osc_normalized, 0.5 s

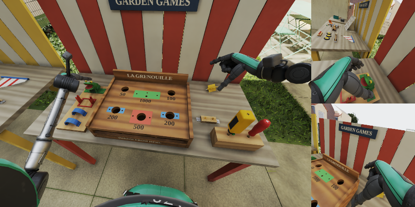R 538 -168 1047, 20 54 -82, 90 23 37, 72, tips 15 -12 123, 15 105 124, 6 44 74, -10 40 66, -21 39 60. L 573 483 943, 78 -2 -62, -3 -100 -1, 83, tips 15 2 125, 21 -96 125, 4 -96 125, -12 -97 122, -27 -95 107. Base. Head 8 45. Camera 117 11 1333, 64 10 -76, 14 -99 -1

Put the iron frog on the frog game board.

[0.000, 0.000, 0.000, 0.000, 0.000, 0.000, -0.50, 0.000, 0.000, 0.000, 0.000, 0.000, 0.000, 0.000, 0.000, 0.000, 0.000, 0.000, 0.000, 0.000, 0.000, 0.000, 0.000, 0.089, -0.202, -0.019, 0.028, 0.058, -0.74, 0.000, 0.000, 0.000, 0.000, 0.000, 0.000, 0.000, 0.000, 0.000, 0.000, 0.000, 0.000, 0.000, 0.000, 0.000, 0.000, 0.000, 0.000, 0.000, 0.000]
